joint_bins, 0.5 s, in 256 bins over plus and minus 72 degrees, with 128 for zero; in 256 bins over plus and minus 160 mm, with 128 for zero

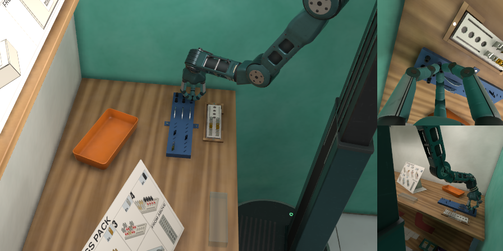R joints 23 17 64 -38 -64 -108, 446 -218 57, 0 0 -100, -13 99 0, 5, tips 0 -10 152, 11 6 152, -9 5 152. Torso joints 845. Base. Camera 266 1198 1292, 9 -71 -70, -98 -19 6

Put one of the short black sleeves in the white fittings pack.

125 95 170 129 118 125 0 128 128 128 128 128 128 128 128 128 128 128 128 128
